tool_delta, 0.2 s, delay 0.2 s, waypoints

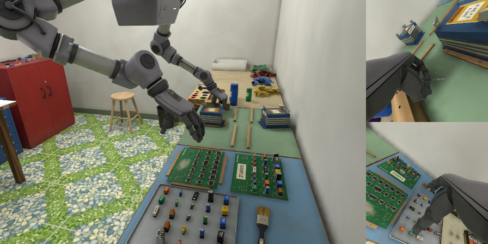R -10 316 649, 0 100 0, 96 0 -27, 96, tips 15 -12 123, 26 105 124, 5 106 125, -16 106 122, -40 102 103. L 211 520 1362, 3 100 3, -82 1 57, 0, tips 15 -39 108, 21 -51 109, 5 -44 67, -12 -41 59, -28 -39 54. Base. Camera 1316, -1 40 92, 100 2 0

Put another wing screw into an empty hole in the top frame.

R500500500500500500500t500500500 L509497497506501565500t501497499i500504498m500500499r500500500l500500500 B501499500
